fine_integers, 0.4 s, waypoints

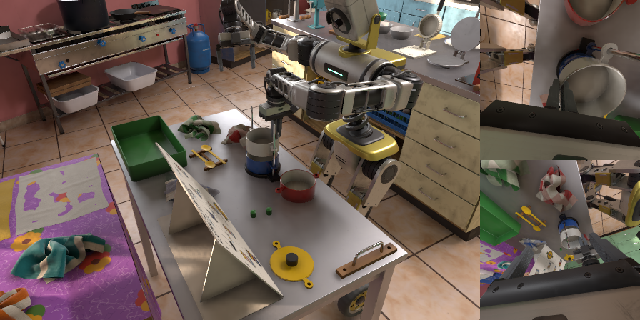R 332 -283 309, 11 41 -91, -97 26 0, 110. L 304 -52 127, 0 0 -100, 100 1 0, 5. Base. Camera 904 879 757, -36 -75 -56, -89 46 -4
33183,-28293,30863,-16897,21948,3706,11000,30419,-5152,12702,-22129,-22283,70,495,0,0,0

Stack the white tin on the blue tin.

33203,-28270,30892,-16786,21955,3721,11000,30425,-5161,11422,-22257,-22234,-8,0,-70,-2,3
